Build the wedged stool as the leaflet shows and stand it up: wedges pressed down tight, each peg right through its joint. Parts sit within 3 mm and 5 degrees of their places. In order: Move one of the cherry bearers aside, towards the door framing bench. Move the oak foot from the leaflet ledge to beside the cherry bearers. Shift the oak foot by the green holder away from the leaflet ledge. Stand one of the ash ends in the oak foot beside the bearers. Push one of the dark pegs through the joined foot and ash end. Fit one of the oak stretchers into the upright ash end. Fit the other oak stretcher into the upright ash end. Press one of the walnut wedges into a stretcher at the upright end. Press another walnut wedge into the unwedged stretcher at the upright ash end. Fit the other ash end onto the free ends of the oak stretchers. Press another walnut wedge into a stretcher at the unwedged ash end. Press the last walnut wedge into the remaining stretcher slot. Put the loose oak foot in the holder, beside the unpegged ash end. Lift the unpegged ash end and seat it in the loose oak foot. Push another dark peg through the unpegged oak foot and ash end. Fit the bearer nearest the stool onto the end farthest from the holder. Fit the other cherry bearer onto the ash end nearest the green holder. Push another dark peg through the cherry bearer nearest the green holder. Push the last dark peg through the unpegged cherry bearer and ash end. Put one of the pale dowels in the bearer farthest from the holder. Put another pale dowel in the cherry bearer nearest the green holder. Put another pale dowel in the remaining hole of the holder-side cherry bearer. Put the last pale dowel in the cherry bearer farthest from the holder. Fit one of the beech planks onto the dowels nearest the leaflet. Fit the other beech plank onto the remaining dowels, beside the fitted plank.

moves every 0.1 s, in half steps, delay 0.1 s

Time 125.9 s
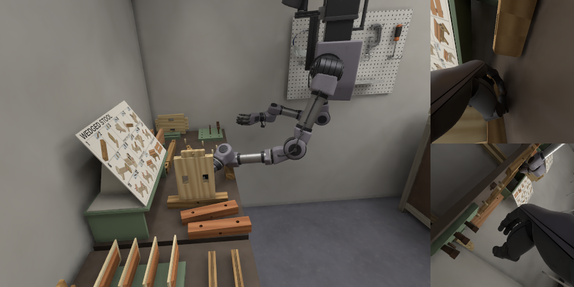C524 R537618628408495539461504408036t515521624i523573626m505573625r487573622l467573609e667612603 L477647460492573432599514504000t515465608i522446609m505456567r488459559l473461554e585607482

L499492504
L499488507
L498486509500498500500
L498486509500496500500
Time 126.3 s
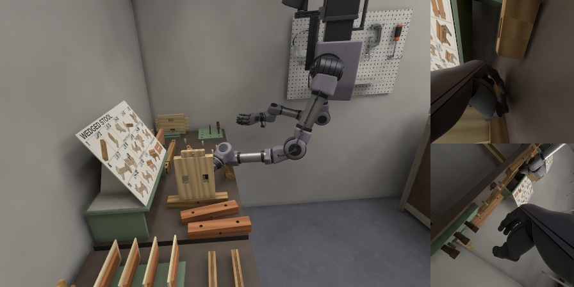C524 R537618628408495539461504408036t515521624i523573626m505573625r487573622l467573609e667612603 L478646461492573432599514504000t515465608i522446609m505456567r488459559l473461554e585607483

L494490508500492500500
L492496504500490500500
L489498501500488500500
L489496501500486500500
